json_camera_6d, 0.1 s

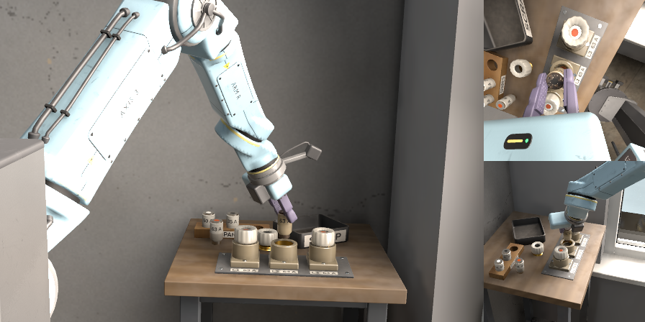R 86 99 1159, 43 81 40, 48 17 -86, 25. Camera 414, 2 -98 -19
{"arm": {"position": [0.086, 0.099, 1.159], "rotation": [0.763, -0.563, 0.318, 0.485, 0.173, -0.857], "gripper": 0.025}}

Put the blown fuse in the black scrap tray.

{"arm": {"position": [0.092, 0.068, 1.164], "rotation": [0.765, -0.560, 0.318, 0.483, 0.172, -0.859], "gripper": 0.000}}
